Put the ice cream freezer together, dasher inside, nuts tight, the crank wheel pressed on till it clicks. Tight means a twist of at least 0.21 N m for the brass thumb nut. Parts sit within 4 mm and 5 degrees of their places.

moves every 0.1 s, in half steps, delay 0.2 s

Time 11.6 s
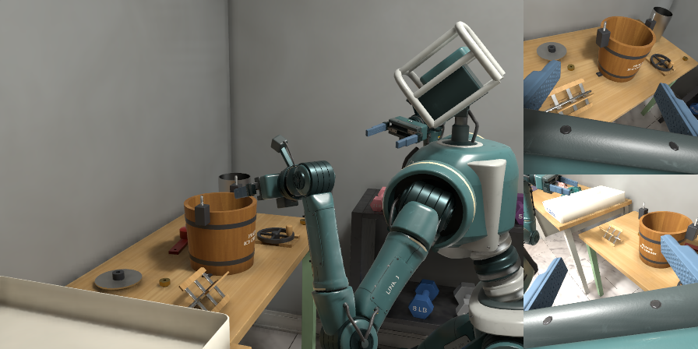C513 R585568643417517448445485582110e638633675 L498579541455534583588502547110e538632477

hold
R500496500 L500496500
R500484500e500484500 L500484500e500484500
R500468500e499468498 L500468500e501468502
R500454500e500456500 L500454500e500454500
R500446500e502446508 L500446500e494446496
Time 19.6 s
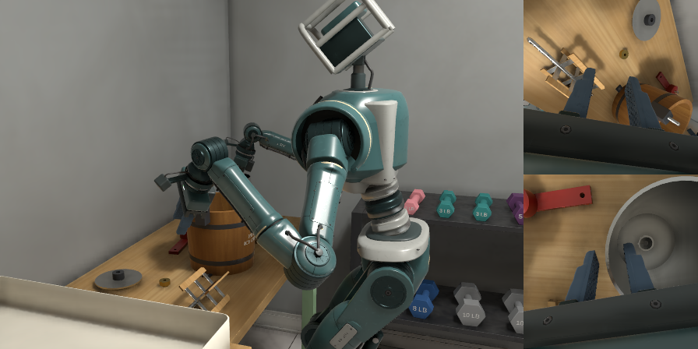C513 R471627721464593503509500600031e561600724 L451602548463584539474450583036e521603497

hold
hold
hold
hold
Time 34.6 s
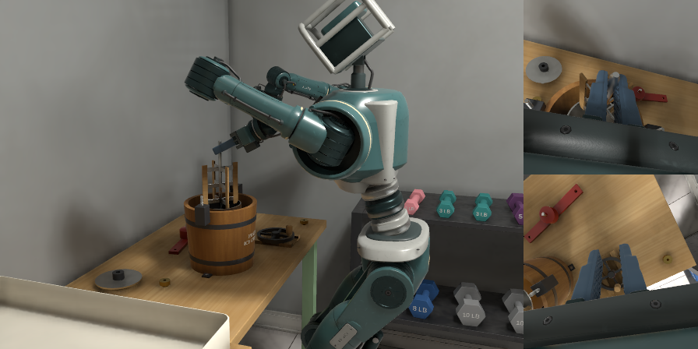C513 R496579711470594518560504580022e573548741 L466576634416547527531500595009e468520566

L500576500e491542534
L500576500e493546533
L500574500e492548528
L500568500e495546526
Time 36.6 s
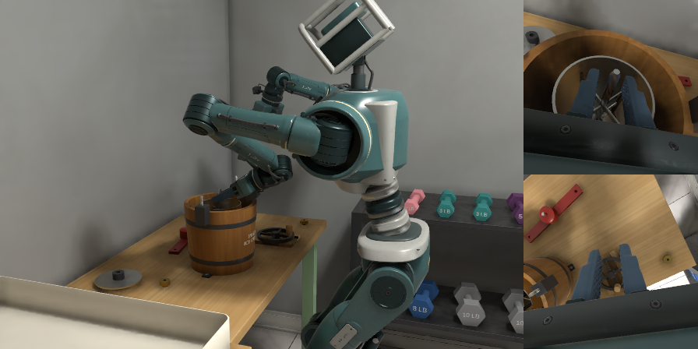C513 R496579711470594518560504580022e573549741 L466610634416547527531500595028e464541580

L494444500500500500527
L481428493499500496500e500440450
L466432483497500489500e500438423
L440452468495500483500e498448390
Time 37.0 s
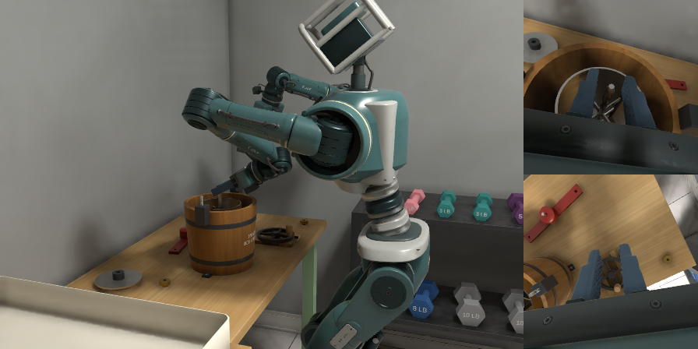C513 R496579711470594518560504580022e573548741 L465603634416547527531500595033e464537577

L417478454494500479500e499472371
L402500446493500477500e505488369
L402514444493500477500e509500384
L404526443493500477500e511510405
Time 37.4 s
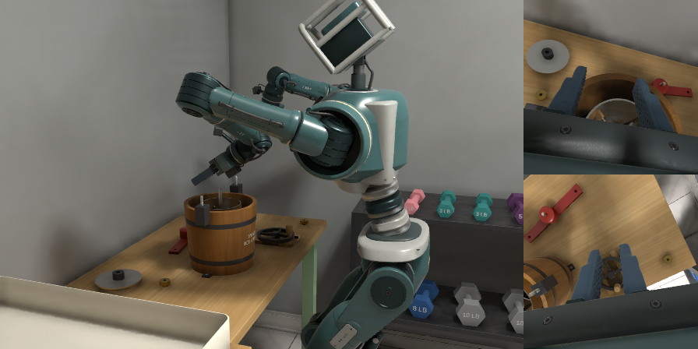C513 R496579711470594518560504580022e573549741 L451594627423558525531500595055e464527556

L406532445493500477500e511516426
L409542446493500477500e509520445
L412550449493500477500e503526461
L414560451493500477500e496544472
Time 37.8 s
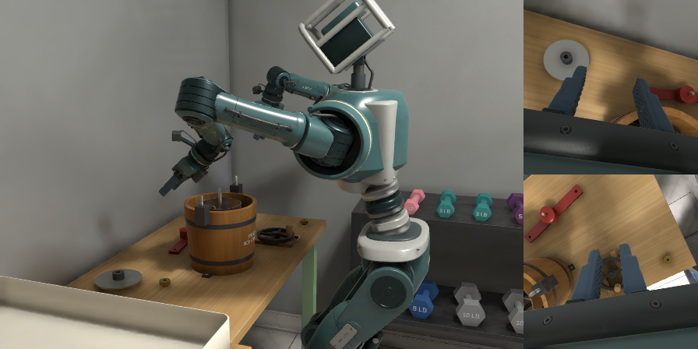C513 R496579711470594518560504580022e573548741 L431600615434572522531500595055e466528536

L421568453493500477500e492548486
L429580457491500478500
L439588462491500478500
L452600471493500477500
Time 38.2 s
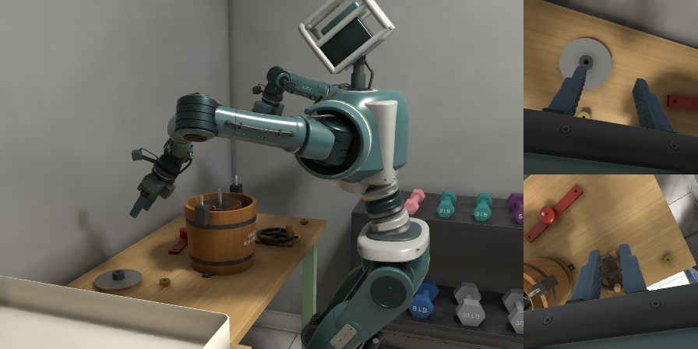C513 R496579711470594518560504580022e573548741 L413613605447583518530499595055e466536530

L464602477494500479500
L479590485495500483500
L489568493496500487500
L497536497
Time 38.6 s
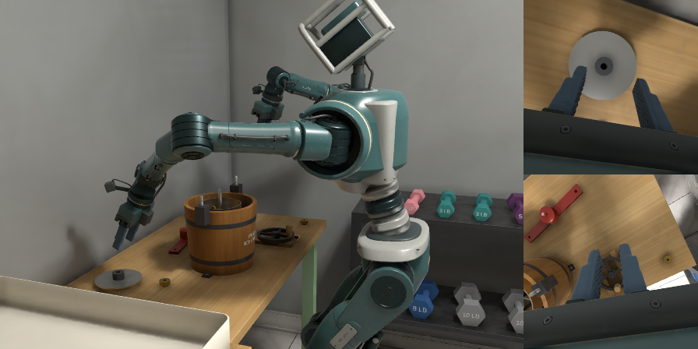C513 R496579711470594518560504580022e573548741 L404634599461591513530500595055e462547535

L500512500
hold
hold
L496522501e496504516
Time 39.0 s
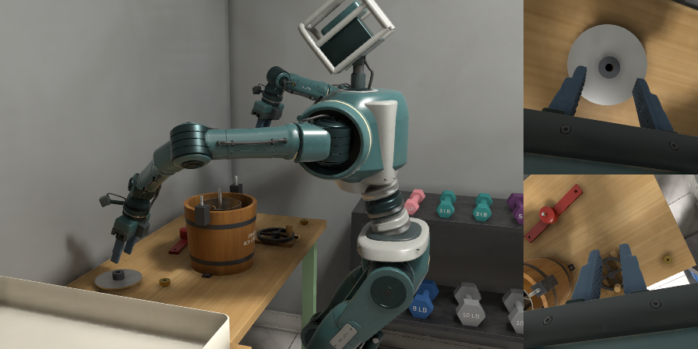C513 R496579711470594518560504580022e573548741 L404641598465593512530499595055e461552538

L492542502498500501500e494518523
L489556503
L485554505
L485542505
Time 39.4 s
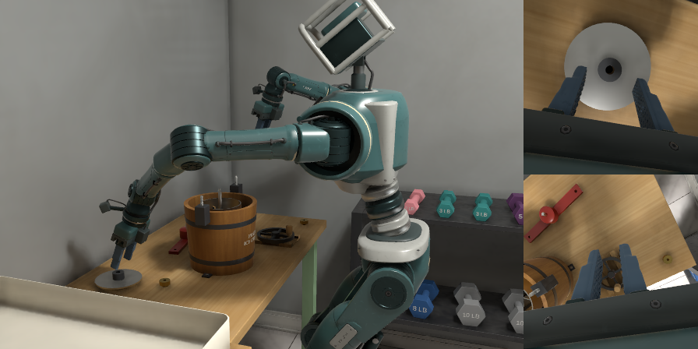C513 R496579711470594518560504580022e573549741 L403647598465593511530500595055e461554541

L489528503
L494514502
L498506501
hold
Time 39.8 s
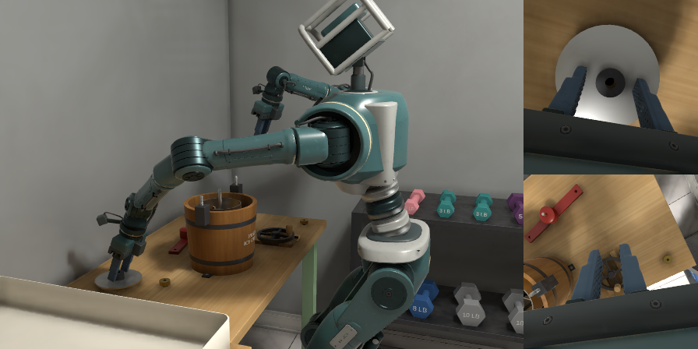C513 R496579711470594518560504580022e573549741 L400655599465593511530500595055e460561545

L500500500500500500460
L500500500500500500460
L500500500500500500460
L499500498500500500460
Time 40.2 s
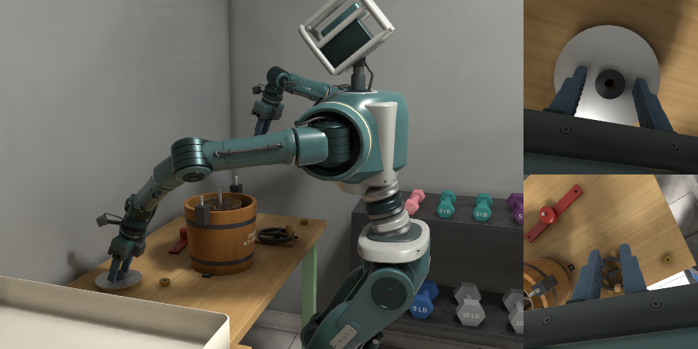C513 R496579711470594518560504580022e573549741 L400655599465593511530500595050e460561546

L500500500500500500464
hold
L500500500
hold
hold
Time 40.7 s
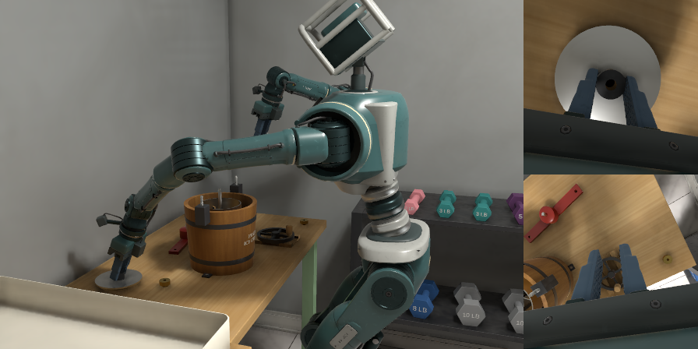C513 R496579711470594518560504580022e573549741 L400655599465593511530500595030e460561546

L502476499
L502448501500502500500
L508418506500508500500
L517404509499512498500
L529398514500516500500e507436469
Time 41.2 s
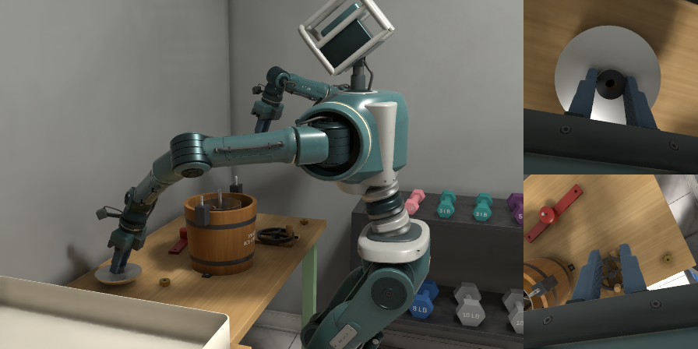C513 R496579711470594518560504580022e573549741 L400648599465593511531500595030e460558544

L539402520500516500500
L549408525500516500500
L557414529500516500500
L564420531500516500500
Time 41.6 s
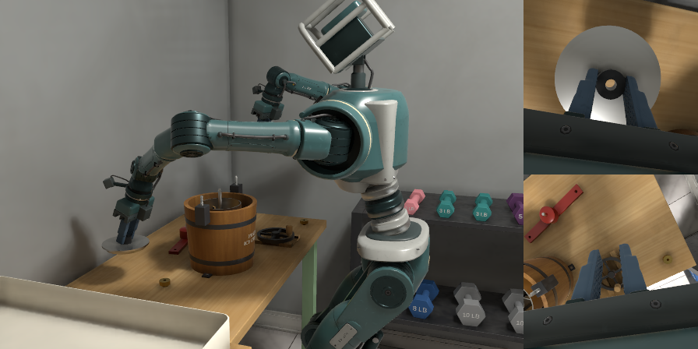C513 R496579711470594518560504580022e573548741 L407628603466593515541500591030e462546537

L571424535499516498500
L575430536499516498500e513456494
L577434540500516500500e513456500
L581440540500516500500
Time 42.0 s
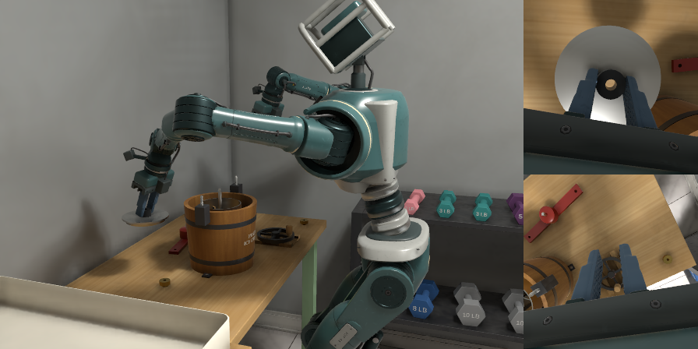C513 R496579711470594518560504580022e573548741 L420611609469593519552500586030e465537533

L583444542500516500500
L585450541499516498500
L588454543499516498500
L591460546500516500500
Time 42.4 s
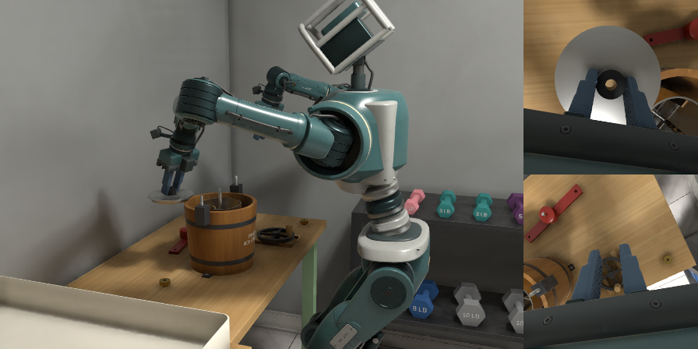C513 R496579711470594518560504580022e573549741 L437599618471593522561500579030e467529534

L591466546500516500500e506466536
L591478546500516500500e504468543
L588490545500514500500e501476546
L569510534500512500500e497490540
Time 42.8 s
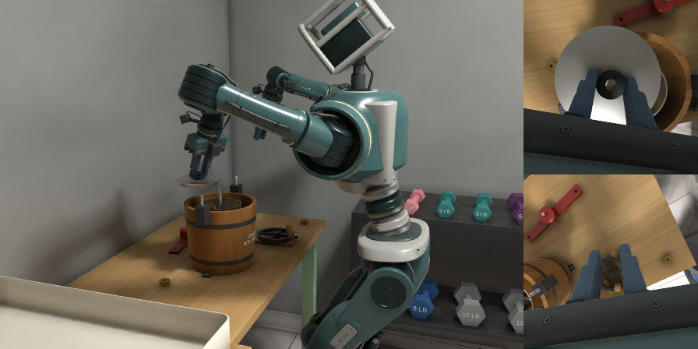C513 R496579711470594518560504580022e573549741 L456591627474593525570500572030e468522539

L544524520499510498500e496500528
L519520509
hold
L500500500
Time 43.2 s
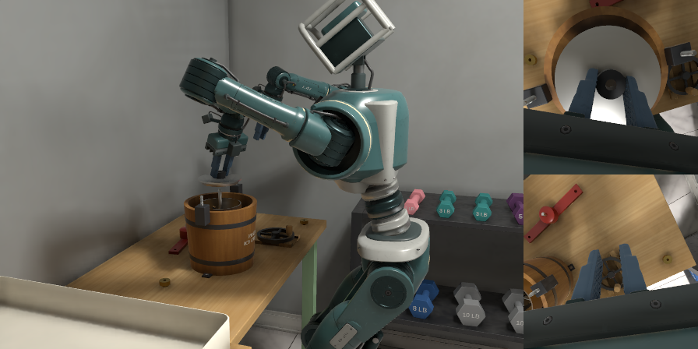C513 R496579711470594518560504580022e573548741 L469593634476593527576500566030e468519547

hold
hold
L496508501502500501500
L495518504
L494524502
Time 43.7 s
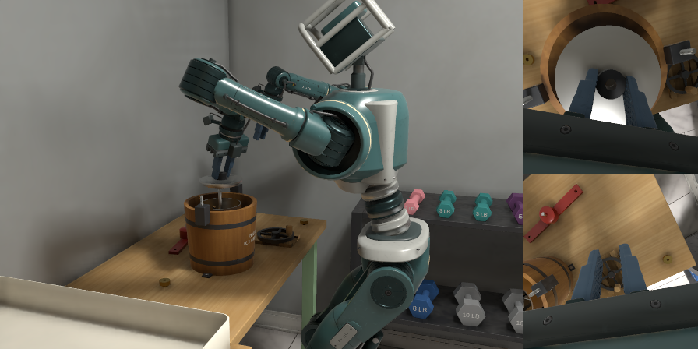C513 R496579711470594518560504580022e573548741 L469593634476593527576500565030e468519548

L498524501
L500524500
L500524500
L500532500
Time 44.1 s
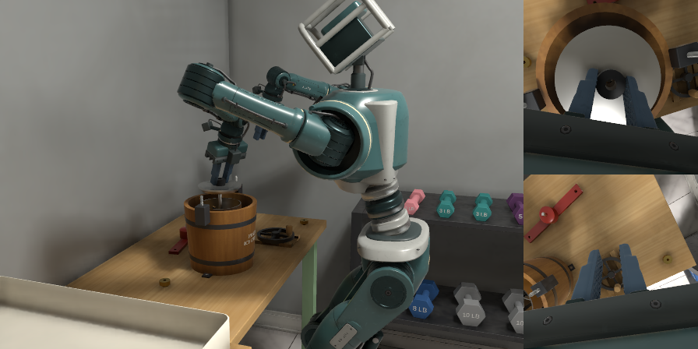C513 R496579711470594518560504580022e573548741 L468598634476593528576500565030e467522549

L500540500
L500538500
L500532500
L500524500
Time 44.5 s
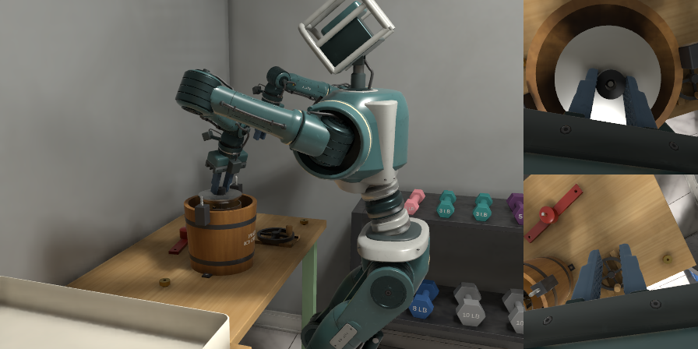C513 R496579711470594518560504580022e573548741 L468606634476593528576500565030e465525550

L500520500
L500510500
L500504500
hold
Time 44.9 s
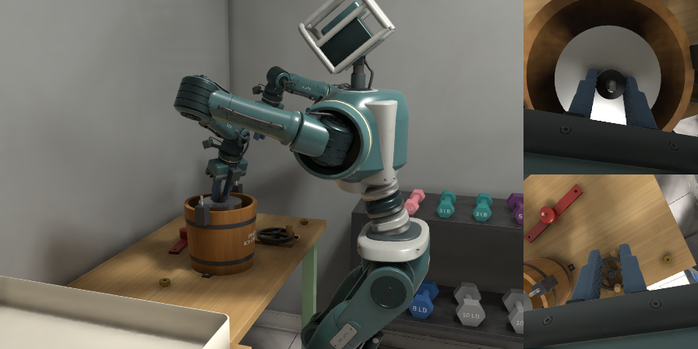C513 R496579711470594518560504580022e573548741 L468611634476593528576500565030e464529552

hold
L500502500500500500517
hold
hold
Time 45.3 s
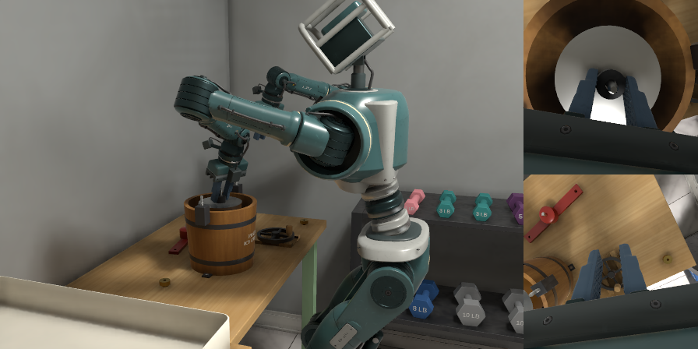C513 R496579711470594518560504580022e573548741 L468611634476593528576500565031e464529552

hold
hold
hold
R478518490502492499540 L506476492e507480489
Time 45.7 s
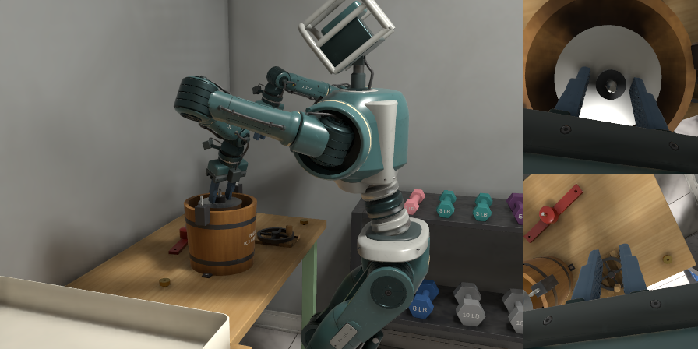C513 R496579711470594518560504580022e573548741 L468611634476593528576500565047e464529552

R454538480502482499540 L516450483e516464476
R433558470502474501540 L527430465496500501500e522452462
R423568467501470502540 L533424448492500502500e527452452
R418572464501468502537 L527424429490502503500e534454433
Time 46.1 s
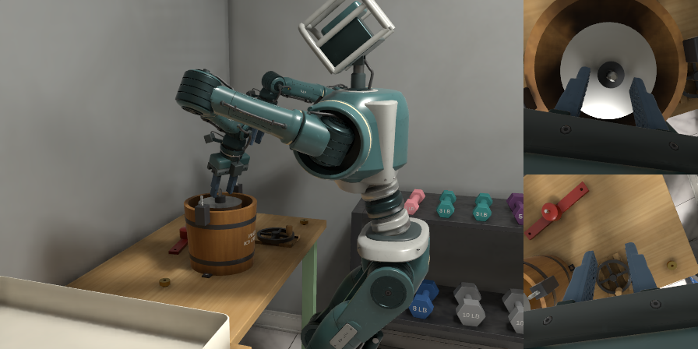C513 R490584708469594516553503585039e569549740 L470604632476593528576500565047e465525550

R416574465502468501500 L518430415489502503500
R416576463503468503500 L505436405489502503500
R418578464501468504500 L492444398489502503500
R421578465501468504500 L481454395489500503500
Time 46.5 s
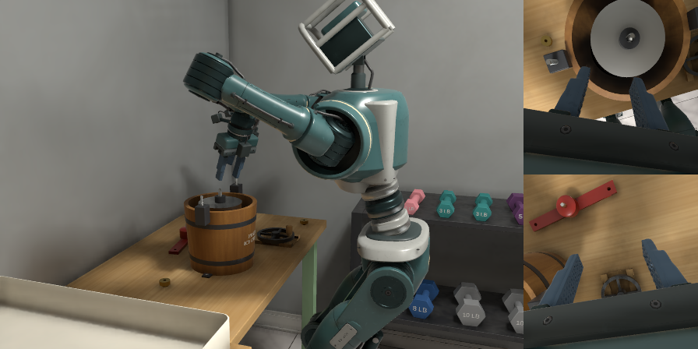C513 R473599701466594510533502594075e556554738 L475589617473594522576506564047e472516536

R421578465502466501500 L474460393489500503500
R423582465502466501500 L468464393489502503500e555538398
R423586467503468503500 L462470393489502503500e555548406
R429588471501468504500 L456476394489502503500e553556419
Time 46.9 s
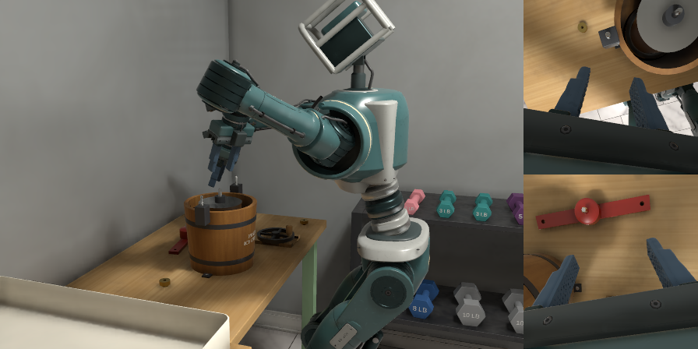C513 R456616693464593502509501600080e542561733 L471579595471594516576513563047e481519514

R436588473501468504500 L448482395489500503500e548562431
R454578480501474504500 L440488397489500503500e544562443
R473562487501482502500 L435496401489500503500e537558456
R489534497501490502500 L426508412489502503500
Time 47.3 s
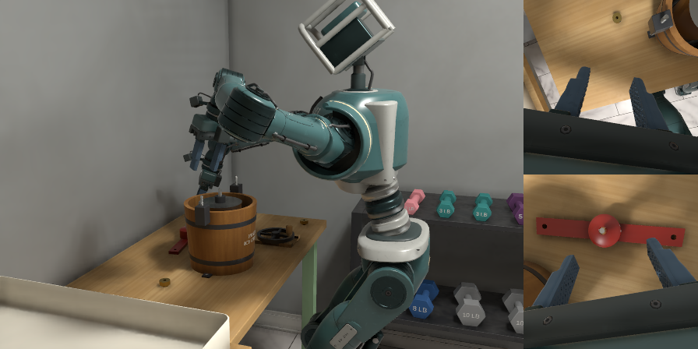C513 R443634687463593495487500599080e531569724 L461574573469595509577519561047e492531497

L419522424489502503500
R498500501 L427530453489500503500
L444530479
L467520495494500502500
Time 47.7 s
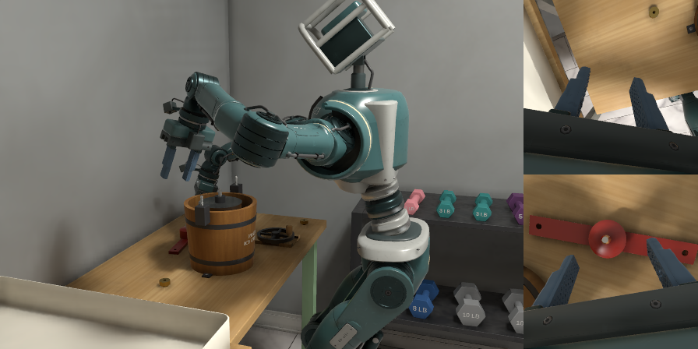C513 R441640686463593493480500598080e528573721 L446577556467594503577525559047e498541490

hold
hold
hold
hold
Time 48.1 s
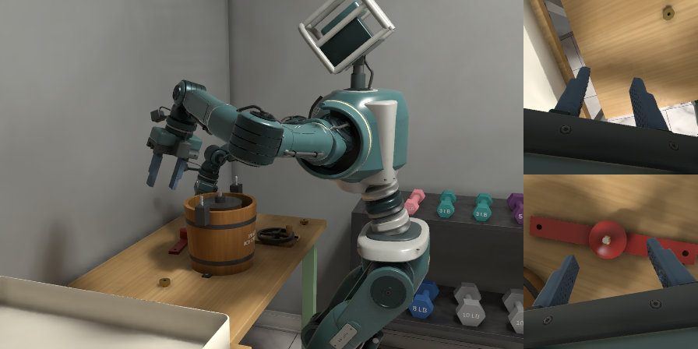C513 R440640686463593493480500598080e528573721 L441580555466594500577528558047e496541491

R495522497500496500500
R489546493500494500500
R484560490
R481558493
R482546497
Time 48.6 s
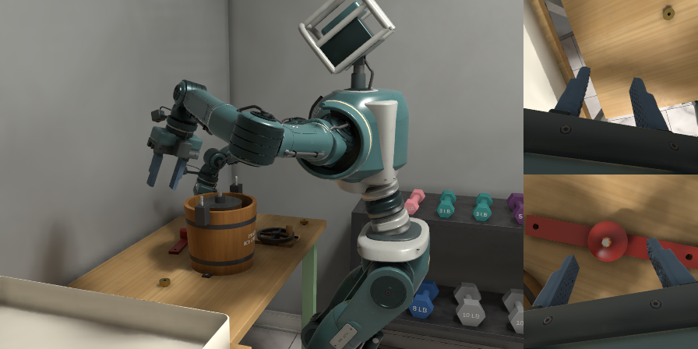C513 R439644685463593492478500598080e527575719 L441580555466594500577528558047e496541491

R487534498
R493518498
hold
hold
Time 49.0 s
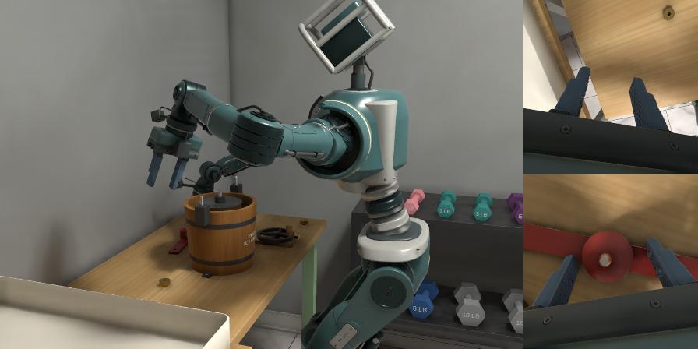C513 R436654684463593492478500597080e524580714 L441580555466594500577528558047e496541491

R501498502500500500460
R501498502500500500460
R500498500500500500460
R500500500500500500460
